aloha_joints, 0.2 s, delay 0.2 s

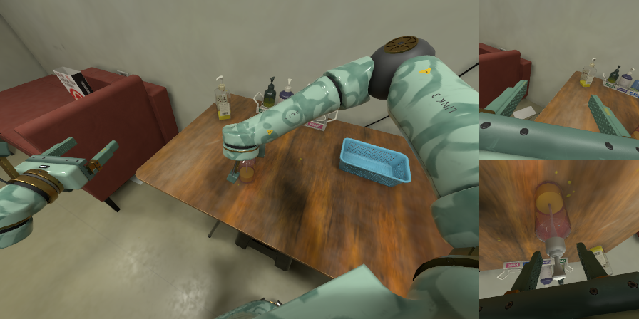R joints 111 30 -120 115 -159 99 92, 541 -187 149, 56 -31 -77, 47 88 -1, 56. L joints 70 66 -78 123 -5 -36 -82, 588 209 261, 90 -41 -13, -42 -91 -2, 100. Torso joints 273. Base. Head -20 48. Camera 168 -27 556, 63 -23 -74, -34 -94 0
[1.230, 1.158, -1.362, 2.141, -0.091, -0.631, -1.430, 0.91, 1.935, 0.522, -2.102, 2.009, -2.775, 1.728, 1.602, 0.51, 0.273, 0.000, 0.000, 0.000, -0.349, 0.837]

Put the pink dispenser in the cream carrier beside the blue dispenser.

[1.227, 1.158, -1.362, 2.140, -0.094, -0.631, -1.427, 0.91, 1.901, 0.517, -2.112, 1.997, -2.804, 1.715, 1.623, 0.51, 0.273, 0.000, 0.000, 0.000, -0.347, 0.837]
